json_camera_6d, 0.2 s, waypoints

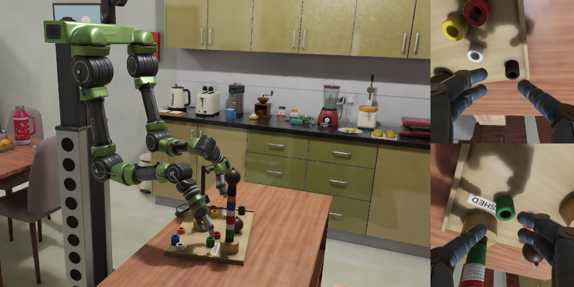R -25 313 1420, 33 86 39, -42 -24 87, 38, tips 0 -28 146, 12 27 146, -12 27 146. L 62 210 1705, 31 95 4, 50 -20 84, 38, tips 0 28 145, 12 -27 147, -12 -27 147. Camera 1547, 3 -97 -25
{"right": {"position": [-0.025, 0.313, 1.420], "rotation": [-0.847, 0.451, -0.283, -0.420, -0.241, 0.875], "gripper": 0.038, "thumb": [0.000, -0.028, 0.146], "index": [0.012, 0.027, 0.146], "middle": [-0.012, 0.027, 0.146]}, "left": {"position": [0.062, 0.210, 1.705], "rotation": [-0.809, 0.240, 0.536, 0.498, -0.203, 0.843], "gripper": 0.038, "thumb": [0.000, 0.028, 0.145], "index": [0.012, -0.027, 0.147], "middle": [-0.012, -0.027, 0.147]}}

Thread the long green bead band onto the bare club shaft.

{"right": {"position": [-0.025, 0.315, 1.421], "rotation": [-0.847, 0.451, -0.283, -0.420, -0.241, 0.875], "gripper": 0.038, "thumb": [0.000, -0.028, 0.145], "index": [0.012, 0.027, 0.146], "middle": [-0.012, 0.027, 0.146]}, "left": {"position": [0.062, 0.210, 1.705], "rotation": [-0.809, 0.240, 0.536, 0.498, -0.203, 0.843], "gripper": 0.038, "thumb": [0.000, 0.028, 0.146], "index": [0.012, -0.027, 0.147], "middle": [-0.012, -0.027, 0.147]}}
